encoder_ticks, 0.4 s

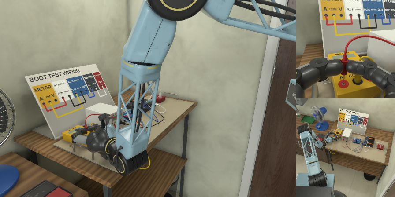R joints -23 71 -13 103 -129 75 -85, 868 -27 85, 85 -53 -3, -53 -85 -4, 3, tips 0 -16 157, 30 94 176, 0 10 160, -30 94 176. Torso joints 596. Base. Camera 449 605 452, 24 -92 -32, -97 -26 0
1786,2861,1898,3216,579,2898,1084,3,0,-16,157,30,94,176,0,10,160,-30,94,176,596,0,0,2048

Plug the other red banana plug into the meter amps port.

1784,2877,1896,3203,585,2904,1082,0,0,-2,149,30,94,176,0,-12,145,-30,94,176,596,0,0,2048
